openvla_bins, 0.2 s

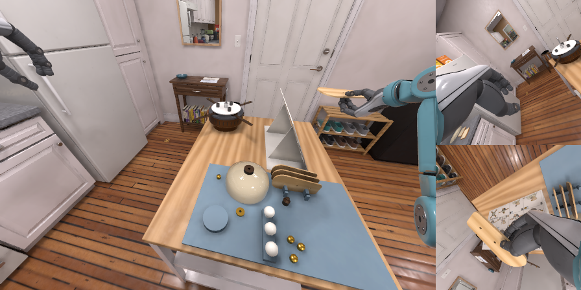R 459 -173 516, -12 -64 76, -1 77 64, 0, tips 17 40 122, 22 55 124, 5 55 122. L -387 -147 311, -1 52 86, 5 86 -51, 33, tips 15 -23 124, 21 -71 125, 4 -71 125. Base. Head 0 39. Camera 544, 0 -78 -63

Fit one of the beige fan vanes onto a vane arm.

128 128 128 128 128 128 0 128 128 128 128 128 128 128 128 128 128 128 128 128 128 128 87 128 128 128 128 128 128 128 128 128 128 128 129 128 128
